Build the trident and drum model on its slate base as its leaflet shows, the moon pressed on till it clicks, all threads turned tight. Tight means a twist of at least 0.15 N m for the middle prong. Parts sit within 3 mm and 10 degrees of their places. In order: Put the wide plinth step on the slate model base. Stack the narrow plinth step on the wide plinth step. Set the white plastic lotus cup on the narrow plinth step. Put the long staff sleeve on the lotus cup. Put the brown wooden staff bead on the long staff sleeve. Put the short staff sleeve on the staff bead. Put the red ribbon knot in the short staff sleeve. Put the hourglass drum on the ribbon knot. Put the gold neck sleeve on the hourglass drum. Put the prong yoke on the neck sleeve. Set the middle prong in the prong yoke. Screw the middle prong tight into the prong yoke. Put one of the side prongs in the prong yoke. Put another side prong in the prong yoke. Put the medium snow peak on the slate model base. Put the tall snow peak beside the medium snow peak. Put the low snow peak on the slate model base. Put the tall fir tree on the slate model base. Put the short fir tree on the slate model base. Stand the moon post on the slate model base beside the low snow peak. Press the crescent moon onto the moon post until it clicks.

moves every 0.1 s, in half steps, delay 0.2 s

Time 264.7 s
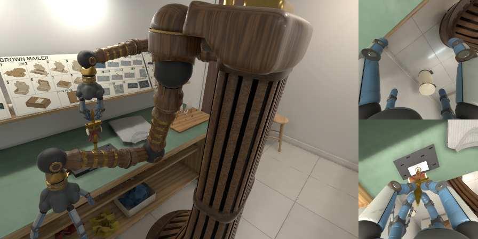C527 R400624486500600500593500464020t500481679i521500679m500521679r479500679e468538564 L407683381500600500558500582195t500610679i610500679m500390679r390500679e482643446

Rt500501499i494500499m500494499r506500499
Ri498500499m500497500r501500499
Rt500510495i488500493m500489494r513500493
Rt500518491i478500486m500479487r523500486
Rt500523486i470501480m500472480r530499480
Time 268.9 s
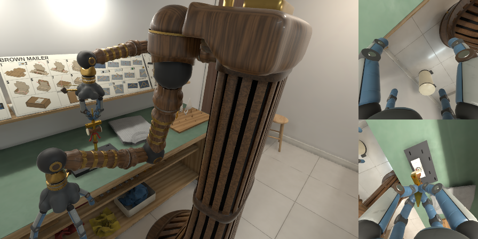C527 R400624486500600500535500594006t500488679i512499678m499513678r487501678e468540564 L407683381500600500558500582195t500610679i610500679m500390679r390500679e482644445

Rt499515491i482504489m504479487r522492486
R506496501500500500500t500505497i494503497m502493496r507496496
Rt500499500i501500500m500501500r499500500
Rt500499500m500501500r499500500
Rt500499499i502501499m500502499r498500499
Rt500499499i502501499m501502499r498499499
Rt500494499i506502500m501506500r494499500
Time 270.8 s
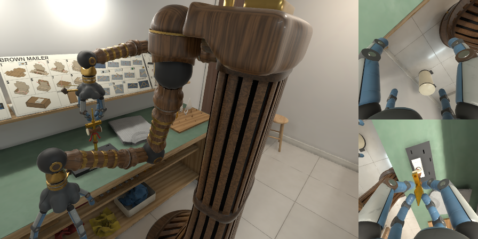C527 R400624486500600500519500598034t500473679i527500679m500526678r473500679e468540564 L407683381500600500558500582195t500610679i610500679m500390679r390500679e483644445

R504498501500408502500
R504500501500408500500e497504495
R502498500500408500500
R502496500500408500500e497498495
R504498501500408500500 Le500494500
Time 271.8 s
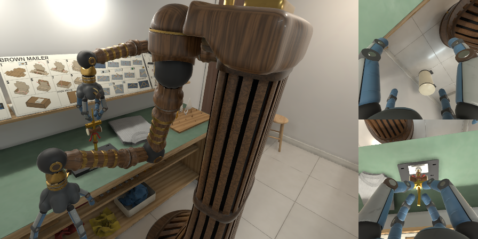C527 R400624486501600500400501503034t500473679i527500679m500526678r473500679e468540564 L407683381500600500558500582195t500610679i610500679m500390679r390500679e483643446

R504498501500406500500
R504500501500408500500e497502495
R502496500500408500500
R504496501502408500500e497500495
R504498501500408500500 Le500494500
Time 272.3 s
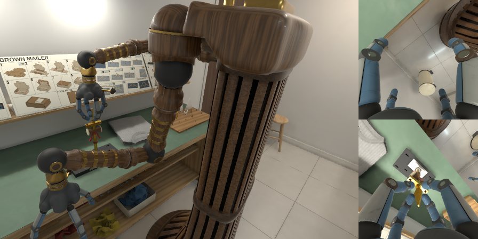C527 R400624486500600500435500424034t500473679i527500679m500526678r473500679e468539564 L407683381500600500558500582195t500610679i610500679m500390679r390500679e483643446

R504498499500408502500
R504498501500408502500
R504502501500408500500e497506495
R502498502500408500500
R502498500500408500500e497500495
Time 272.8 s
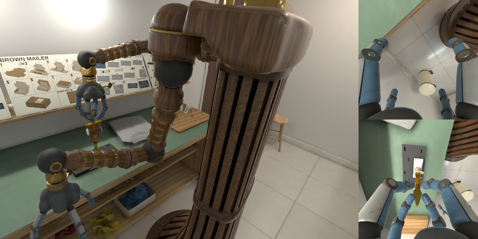C527 R400624486500600500517500401034t500473679i527500679m500526678r473500679e468540564 L407683381500600500558500582195t500610679i610500679m500390679r390500679e483643446

R504498499500408502500 Le500492502
R504496499500406502500
R504498501500414500500
R504500501500448500500
R502498500500482502500
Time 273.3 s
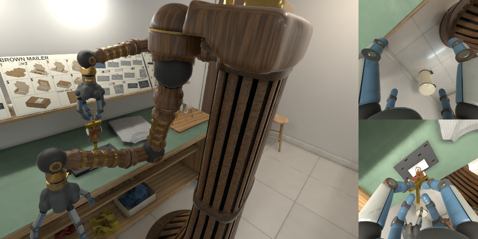C527 R400623486500600500587500450034t500473679i527500679m500526678r473500679e468538564 L407683381500600500558500582195t500610679i610500679m500390679r390500679e483643446

hold
hold
Rt500502500i497500500m500498500r503500500
Rt500504500i495500500m500496500r505500500
Rt500504500i495500500r505500500
Rt500504500i495500500m500496500r505500500
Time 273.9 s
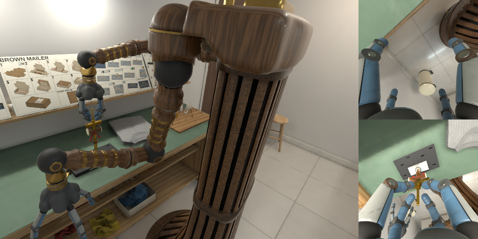C527 R400624486500600500593500464033t500473679i526500679m500526678r474500679e468540564 L407682381500600500558500582195t500610679i610500679m500390679r390500679e483643446

Rt500504500i495500500m500496500r505500500
Rt500504500i495500500m500496500r506500500
Rt500504500i494500500m500495500r506500500
Rt500504500i494500499m500495500r506500499
Rt500504500i494500499m500495500r504500499
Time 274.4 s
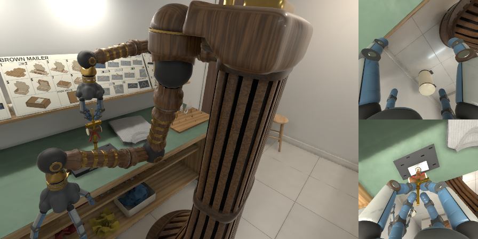C527 R400624486500600500593500464020t500480679i519500679m500520679r481500679e468540564 L407683381500600500558500582195t500610679i610500679m500390679r390500679e483643446

Ri499500499m500495500r501500499
Rt500504498i493500496m500494496r508500496
Rt500511493i482499489m499484489r519500489
Rt500518488i473499482m499475482r529500481
Rt500518488i472499481m498474482r528501481
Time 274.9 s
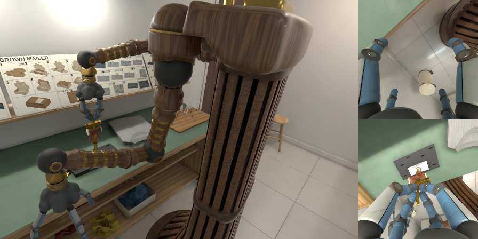C527 R400624486500600500593500464012t500484679i515501679m501515680r484500679e468540564 L407683381500600500558500582195t500610679i610500679m500390679r390500679e483643446

Ri473498482m498475483r526503482
Ri474497482
hold
Rr525504482
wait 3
R504492501i474496482r525505483
hold
hold
R506492501500532500500e498496498
R504492501500566500500i474495482m497475483r525506483e497492495
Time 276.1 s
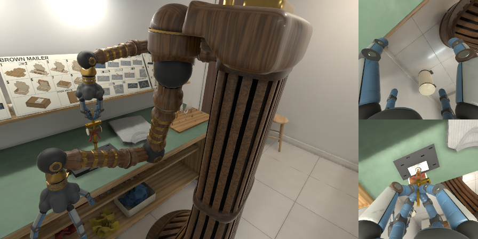C527 R400624486500600500593500464008t500486677i512501678m501513677r488498678e468540564 L407683381500600500558500582195t500610679i610500679m500390679r390500679e483643446

R504492501500584500500e497496495
R506492501500590500500e497500495
R506492501500592500500e498500498
R506492501500594500500i474494482m497476484r525507483e497500495
R506492501500594500500e497502495
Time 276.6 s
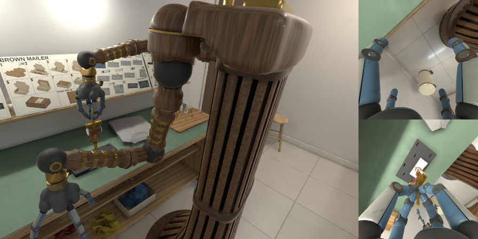C527 R400624486500600500551500414008t500486677i512501678m501513677r488498678e468539564 L407682381500600500558500582195t500610679i610500679m500390679r390500679e483643446

R504492501500592500500e497500495
R506492501500592500500e498502498 Le498500498
R506492501500592500500e497502495
R504492501500592500500i474493482m496475483r525508482e497500495
R504492499500594500500e498502498 Le498500498
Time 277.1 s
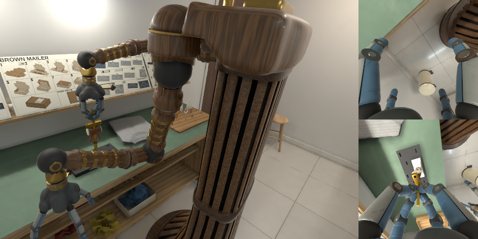C527 R400624486500600500466500406008t500486677i512501678m501513677r488499678e468539564 L407682381500600500558500582195t500610679i610500679m500390679r390500679e483643446

R506492499498594500500e498502498
R504492501498592500500e498500498
R504492501500592500500e497500495
R504492499500592500500t501517489i474492482r525509483e497500495
R504492499500592500500e500502498 Le500496498
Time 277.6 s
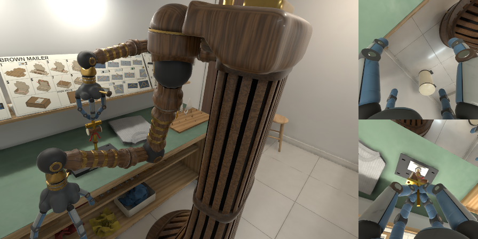C527 R400624486500600500406500467008t500486677i512501678m501513677r488499678e468539564 L407683381500600500558500582195t500610679i610500679m500390679r390500679e483643446

R504492501500594500500e498502498
R504492501500594500500 Le500494500
R504492501500592500500
R504492499498592502500t501517489i473491481m495475483r525510483
R504492501500592502500e502502502
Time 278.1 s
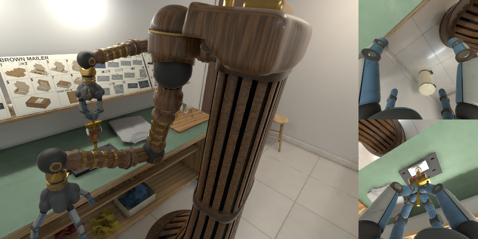C527 R400624486500600501415500552008t500486677i512501678m502513677r488499678e468539564 L407682381500600500558500582195t500610679i610500679m500390679r390500679e483644445

R504492501500592500500e497498495
R504492501500594500500e497500495
R504492501500594500500
R504492501500592502500e500500500
R504492501500586502500t501517489i474490482m493475484r525511483e500496500
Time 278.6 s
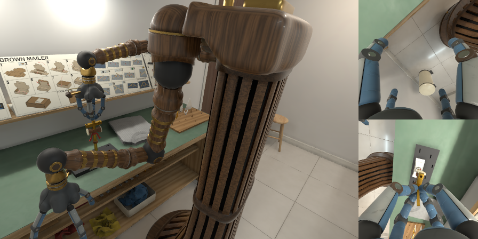C527 R400624486500600500486500599008t500486677i512501678m502513677r488499678e468539564 L407682381500600500558500582195t500610679i610500679m500390679r390500679e483643445

R504492501500554500500
R504492501500520500500
hold
hold
Rt501517489m493475483
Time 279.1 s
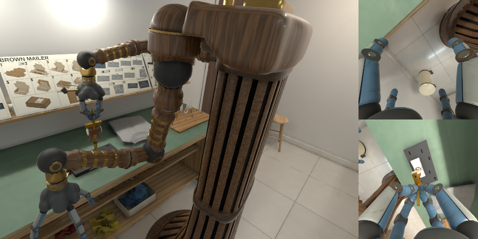C527 R400624486500600500536500593008t500486677i513501678m502513678r488499678e468540564 L407683381500600500558500582195t500610679i610500679m500390679r390500679e483643446

Rt501517489
Rt501517489
Rt501517488i473490481r524512482
Rt501517489
Rt501517489i473489481m492476483
Rt501513492i479496487m496481488r519504488
Rt500505497i493497496m498493496r507503496
Rt500499500i501500500m500501500r499500500
Rt500499500i501500500m500501500r499501500
Rt500499500i501500500m499502500r498501500
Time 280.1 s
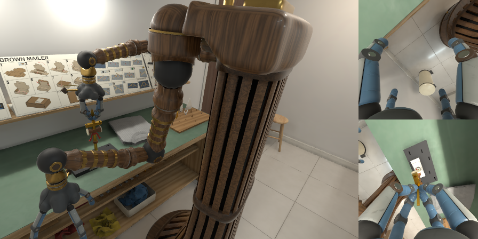C527 R400624486500600500536500593009t500485678i513501678m502513678r488498678e468540564 L407683381500600500558500582195t500610679i610500679m500390679r390500679e483643446

Rt500498499i501499499m499502499r498501499
Rt500494499i507499499m499506499r493501499
Rt500489500i513499499m498512500r486502500
Rt500491501i511499500m498510501r489501501
Rt500496501i506499501
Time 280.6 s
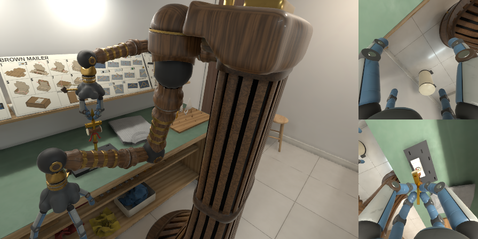C527 R400623486500600500536500593017t500481677i517501678m502517677r484499677e468539564 L407683381500600500558500582195t500610679i610500679m500390679r390500679e483643446

Rt500500501m500502501r498500501
Ri500500501m500500501
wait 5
R504500501
hold
hold
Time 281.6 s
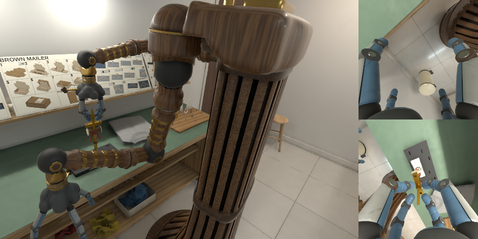C527 R400623486500600500536500593034t500473679i527500679m500527679r473500679e468539564 L407683381500600500558500582195t500610679i610500679m500390679r390500679e483643446

R502498500
hold
R504498501500494500500
R504498501500460500500
R504498501500426500500e497500495
R502498500500412500500
R502498498500408500500e502500500
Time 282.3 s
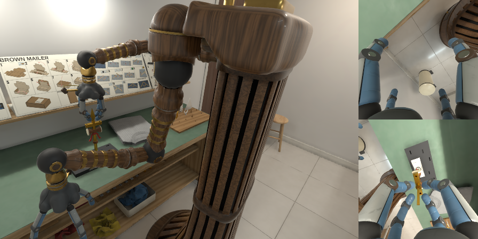C527 R400624486500600500524500597034t500473679i527500679m500527679r473500679e468540564 L407683381500600500558500582195t500610679i610500679m500390679r390500679e483643446

R504498499500406500500 Le498498500
R504498501500408500500e498500498
R504500501500408500500
R502494500500408500500e498498498
R504498501500408500500 Le500494500
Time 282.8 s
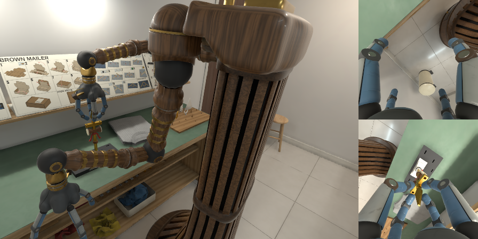C527 R400624486500600500441500581034t500473679i527500679m500527679r473500679e468540564 L407683381500600500558500582195t500610679i610500679m500390679r390500679e482644446

R504498501500408500500
R504498501500408500500
R504502501500408500500e497506495
R502498500500406500500
R502496500500406500500e497500495
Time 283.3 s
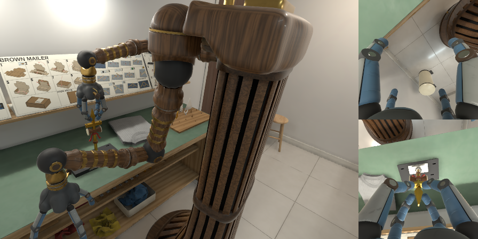C527 R400624486500600500400500506034t500473679i527500679m500527679r473500679e468540564 L407683381500600500558500582195t500610679i610500679m500390679r390500679e483643446

R504498501500408500500
R504498501500408500500e497500495
R504498501500408500500
R502498500500408500500e497500495
R504500501500408500500 Le500494500
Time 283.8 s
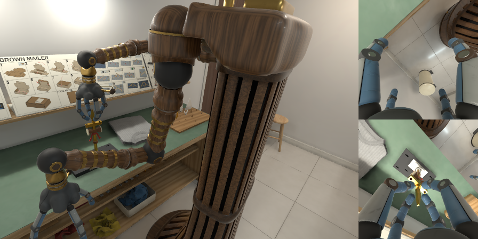C527 R400624486500600500432500426034t500473679i527500679m500527679r473500679e468539564 L407682381500600500558500582195t500610679i610500679m500390679r390500679e482644445

R504498501500408502500
R504496501500408502500
R504500501500408500500e497506495
R502498500500408500500
R502498498500408500500e497500495
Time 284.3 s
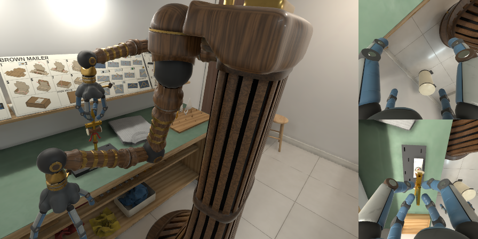C527 R400624486500600500505500400034t500473679i527500679m500527679r473500679e468539564 L407683381500600500558500582195t500610679i610500679m500390679r390500679e483643446

R504498501500406500500 Le500496500
R504498501500406502500
R504498501500414502500
R506500501500448500500
R502496500500482500500
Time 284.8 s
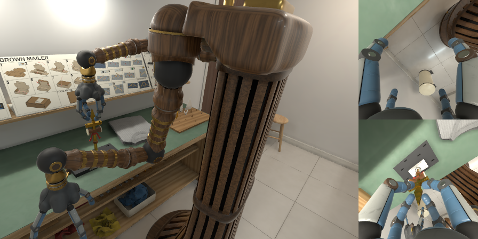C527 R400623486500600500585500448034t500473679i527500679m500527679r473500679e468538564 L407682381500600500558500582195t500610679i610500679m500390679r390500679e483643446

R502498500
hold
Rt500503500i497500500m500497500r503500500
Rt500505500i495500500m500495500r505500500
Rt500505500i495500500m500495500r505500500
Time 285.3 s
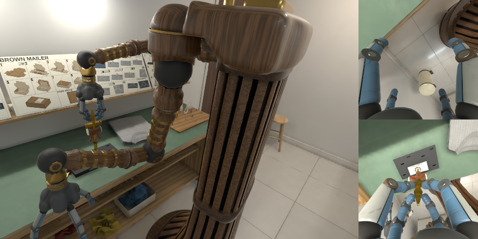C527 R400624486501600500595499470034t500473679i527500679m500527679r473500679e468540564 L407683381500600500558500582195t500610679i610500679m500390679r390500679e483643446

Rt500505500i495500500m500494500r505500500
Rt500505500i495500500m500494500r505500500
Rt500505500i495500500m500494500r505500500
Rt500505500i494500500m500494500r506500500
Rt500505500i494500500m500494500r506500500
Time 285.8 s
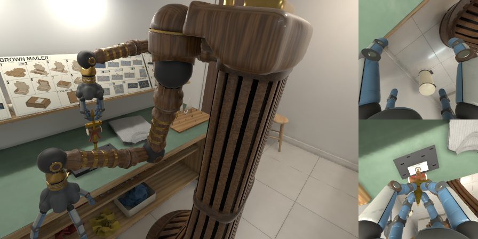C527 R400624486500600500595500469018t500482679i519500679m500519679r480500679e468540564 L407683381500600500558500582195t500610679i610500679m500390679r390500679e483643446

Rt500500499i494500499m500498499r506500499
Rt500505497i493500496m500492495r507500496
Rt500513492i483500489m500481488r517500489
Rt500520488i474501482m501472482r526499482
Rt500520487i473502481m502472481r526498481
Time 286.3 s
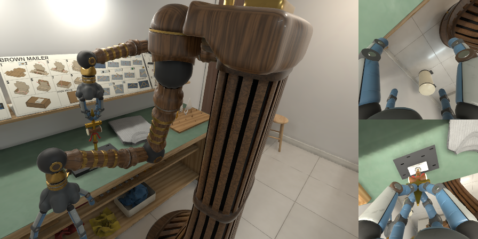C527 R400624486500600500595500469011t500484679i515499679m499514679r485501679e468540564 L407683381500600500558500582195t500610679i610500679m500390679r390500679e483643446

Rt500519488i475503483
Rr525497483
hold
Rm503474482
hold
Ri476504484r525496483
R504494499
R504492499
hold
Ri476505483m504474482r525495482
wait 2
R504492499500506502500
R504492499500516502500i476506483r525494482e500494500
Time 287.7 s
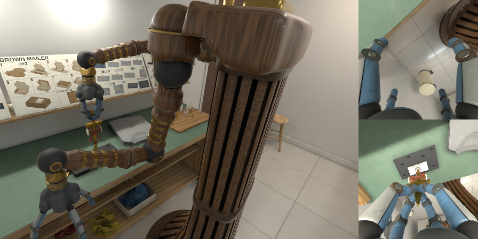C527 R400624486501600500595499469006t500486678i512498677m499512678r487501678e468540564 L407683381500600500558500582195t500610679i610500679m500390679r390500679e483643446

R504492501500546500500e497494495
R504492501500576500500e497498495
R504492501500590500500i476508483r525493482e497500495
R504492501500594500500e497500495
R504492501500594500500e497500495
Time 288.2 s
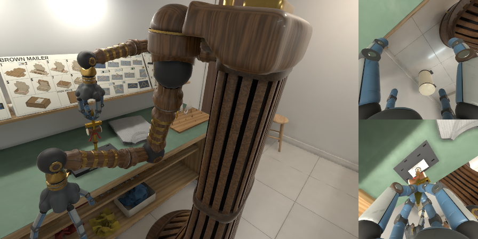C527 R400624486500600500574500433006t500487678i512498677m499512678r487501678e468539564 L407683381500600500558500582195t500610679i610500679m500390679r390500679e483643446

R504492501500594500500m504474482r525491482e497502495
R504492501500594500500e497502495
R504492501500572500500e498498498
R504492501500534500500i475510483r525490482 Le500494500
hold
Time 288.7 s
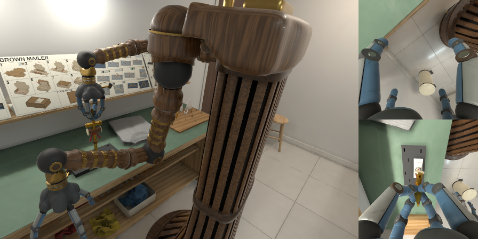C527 R400624486500600500497500400006t500487678i512498677m500512678r487502678e468539564 L407683381500600500558500582195t500610679i610500679m500390679r390500679e482644445

hold
hold
R504492501500538502500t499521486i471510479m504469478r530489478
R504492501500578502500t499522485i470511477m504468477r531489476
R504492501500592500500t499522485i469511477e497504495
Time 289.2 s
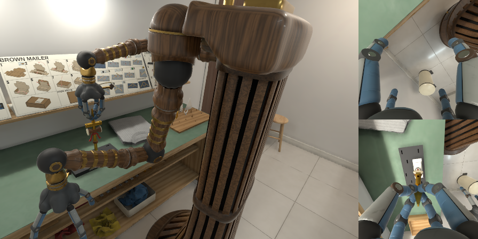C527 R400624486501600500489500401006t500487678i512498678m500512678r487501678e468538564 L407683381500600500558500582195t500610679i610500679m500390679r390500679e483643446

R504492501500592500500t499522485e497496495
R504492501500572500500t499522485i469512477r531488476 Le498498500
R504492501500536500500t499522485
hold
hold
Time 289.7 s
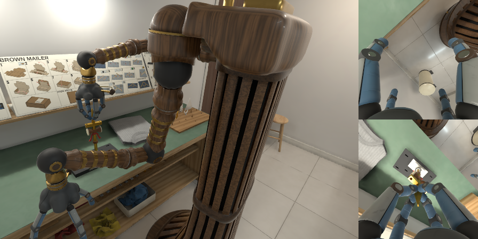C527 R400624486500600500423500437005t500487677i512498677m500512678r487501677e468539564 L407682381500600500558500582195t500610679i610500679m500390679r390500679e482644446

hold
Rt499522485i469513477r531487476
R506492501500508500500
R506492501500542500500
R504492501500576500500t499522485i469514477r531486476
R504492501500570500500
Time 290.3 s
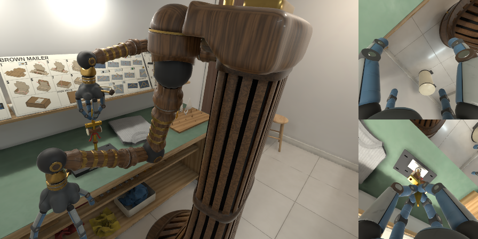C527 R400624486500600500421500439005t500487677i512498677m499512678r487501677e468538564 L407683381500600500558500582195t500610679i610500679m500390679r390500679e482643446

R506492501500536500500
Rt499522485i469515476m505469477r531485475e498494498
hold
hold
R504492501500540500500
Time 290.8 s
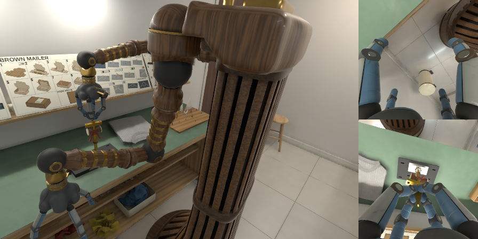C527 R400624486500600500402500478005t500487677i512498677m500512678r487501677e468540564 L407683381500600500558500582195t500610679i610500679m500390679r390500679e482643446

R504492501500576500500t499522485r531484475e497500495
R504492499500560500500e497496495
Rt499521486i468519475m502469477r532480475 Le500498498
hold
Rt499520486i468521474
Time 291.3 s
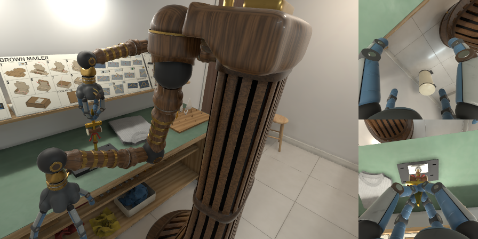C527 R400624486500600500401500514003t500489677i513495678m502511677r487504677e468539564 L407683381500600500558500582195t500610679i610500679m500390679r390500679e482644446

hold
hold
R504492499500520500500
R504492499500532500500t499520486m500470477
R504492499500524500500m499470478
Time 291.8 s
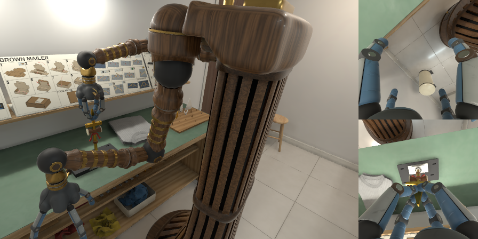C527 R400624486500600500401500514003t500489677i513495678m502511677r487505677e468539564 L407683381500600500558500582195t500610679i610500679m500390679r390500679e483643446

Rt500520486r532478474
hold
Rm498470478
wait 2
Rt500510494i480507488m499484490r519492488
Rt500499500i499500500m500499500r501500500
Ri501500500m500501500r499500500
Rt500500499i502501499m500501499r499499499
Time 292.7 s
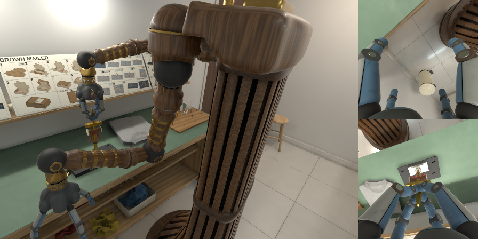C527 R400624486501600500404501528003t500489677i513494678m503511678r487507677e468539564 L407683381500600500558500582195t500610679i610500679m500390679r390500679e483643446

Rt500500499i502501499m500501499r499498499
Rt500499499i502501499m500502499r498498499
Rt500491500i509503500m499511500r491495500
Rt500487501i514505500m498514500r485495500
Ri513506501m498512501r484494501
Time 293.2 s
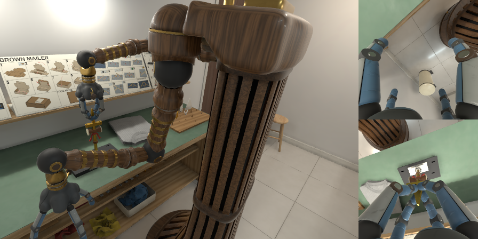C527 R400623486500600500404501529009t500486677i516493678m503514678r484509678e468539564 L407683381500600500558500582195t500610679i610500679m500390679r390500679e483643446

Rt500494501i506503501r491494501
Rr499497501
hold
Rr503500501
hold
